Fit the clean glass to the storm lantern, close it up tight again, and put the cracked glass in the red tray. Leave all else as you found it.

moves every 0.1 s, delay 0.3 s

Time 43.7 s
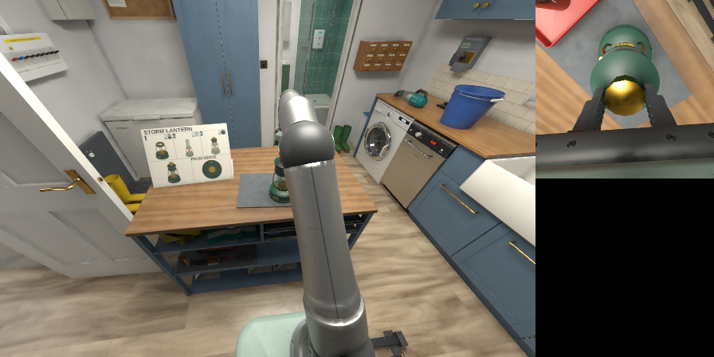C542 R519615409500600500440500420045e518547319

R500501500500530500500
R500501500500516500500
hold
hold
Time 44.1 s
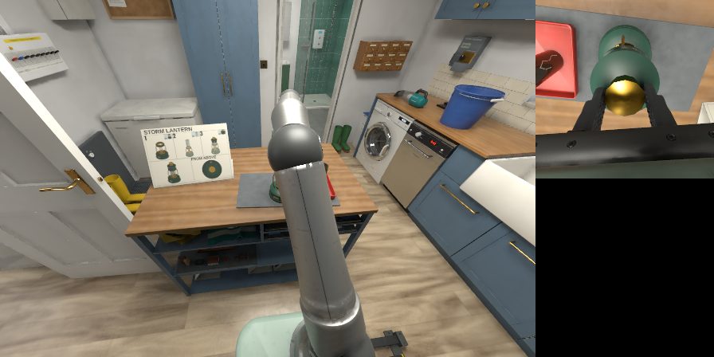C542 R519615409500600500401500483045e513548319

R500501500500500500512
hold
hold
hold
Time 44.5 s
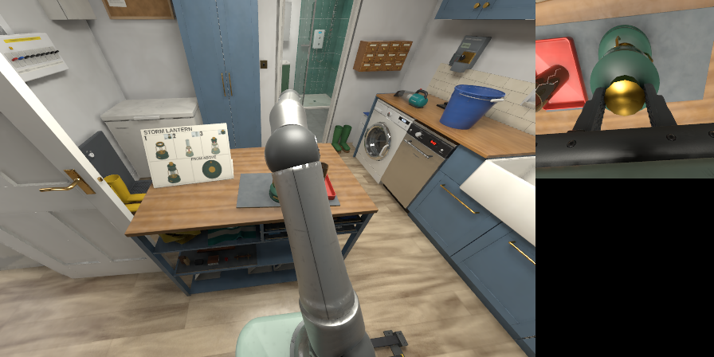C542 R519615409500600500400500497045e512549319

R500500500500497500500
R500500500500484500500
R500500500500470500500
R500500500500458500500
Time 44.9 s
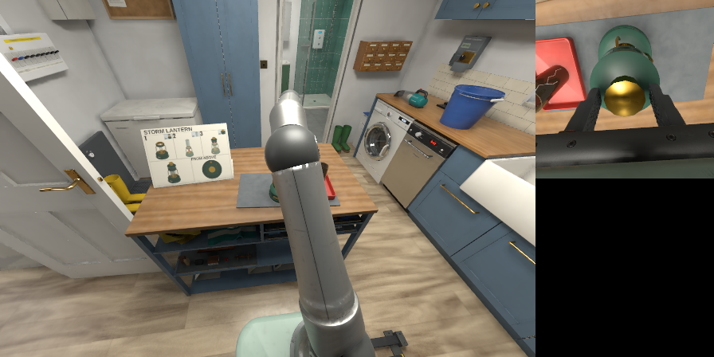C542 R519615409500600500400500498057e512549319

R500500500500449500500
R500499500500447500500
R500499500500447500500
R500500501499446500500
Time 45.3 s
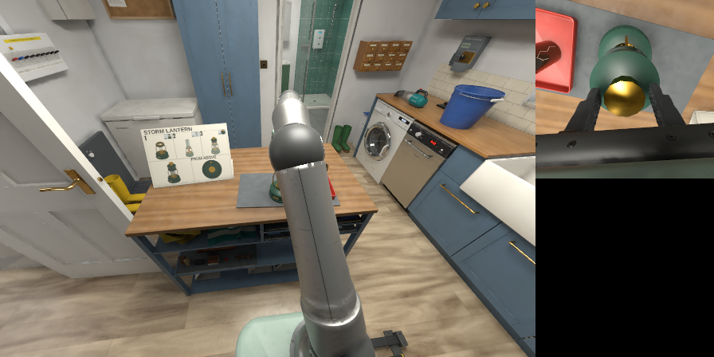C542 R519615409500600500410500456057e515548319

R500500501499446500500
R500501500500447500500
R500500499500447500500
R500500500500446500500
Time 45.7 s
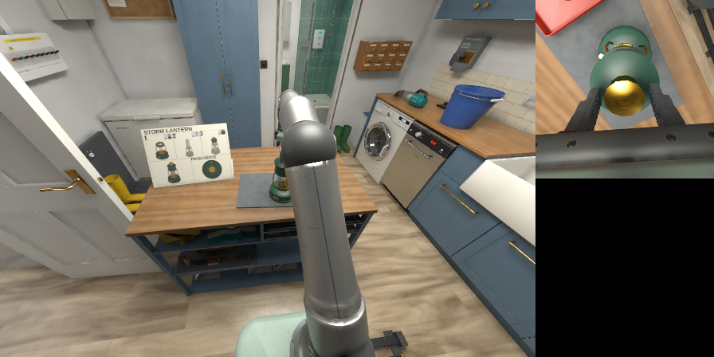C542 R519615409500600500472500404057e520547319

R500500500500446501500
R500500500499446500500
R500500500500446500500
R500500500500447500500
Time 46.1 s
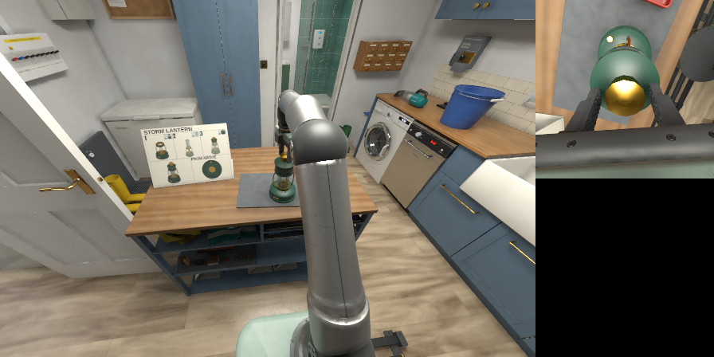C542 R519615409501600500552500415057e524546319

R501499499500447500500
R500500500500446500500
R500501500500446500500
R500500500499446500500
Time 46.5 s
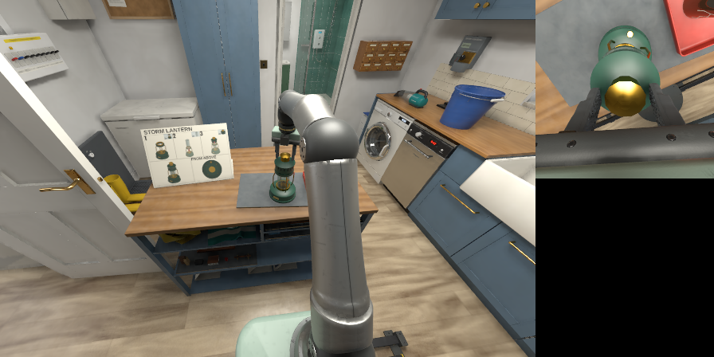C542 R519615409500600500598500482057e529546319

R500500500499447500500
R500500500500447500500
R500500500500446500500
R500500500500446500500
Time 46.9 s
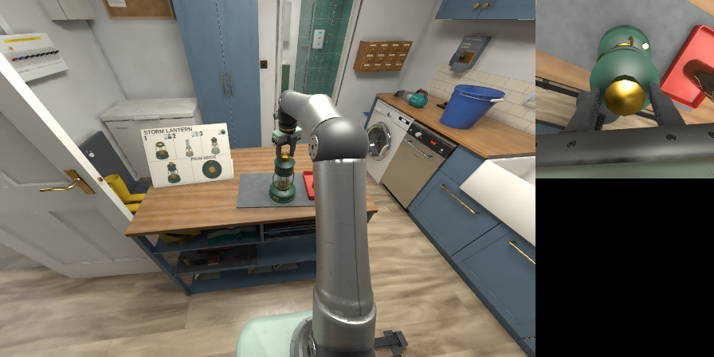C542 R519615409500600500579500561057e533546320

R500500501500446500500
R500500500500446500500
R500501500500447500500
R500501500500447500500
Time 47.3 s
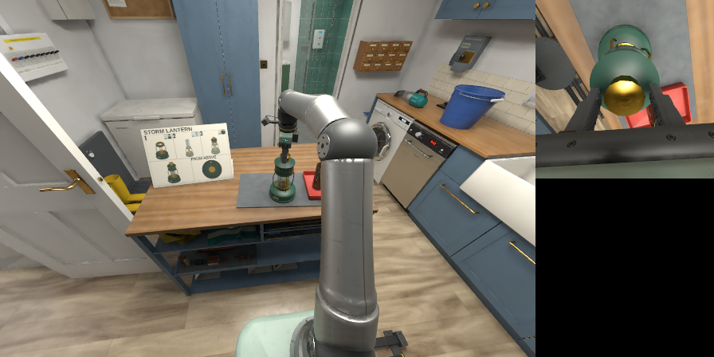C542 R519615409500600500508500600057e538547321

R500500500500446501500
R500500500500446501500
R500500500500448500500
R500500500500456500500
